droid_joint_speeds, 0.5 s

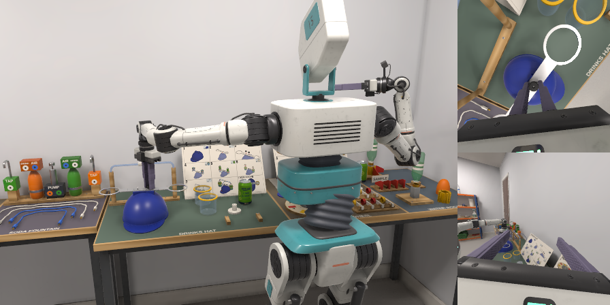R joints 27 46 42 133 -67 83 4, 350 -234 552, 58 81 -7, 81 -58 -8, 128. L joints 71 66 -69 59 -99 89 -64, 482 579 143, 0 0 -100, -83 -56 0, 25. Torso joints 387. Base. Camera -1085 631 693, 93 -25 -26, -26 -97 -1

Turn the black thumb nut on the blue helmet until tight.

[0.00, 0.00, 0.00, 0.00, 0.00, 0.00, 0.00, 0.00, 0.01, 0.01, -0.03, 0.01, 0.01, -0.01, -2.13, 1.00, -0.001, 0.000, 0.000, 0.000]
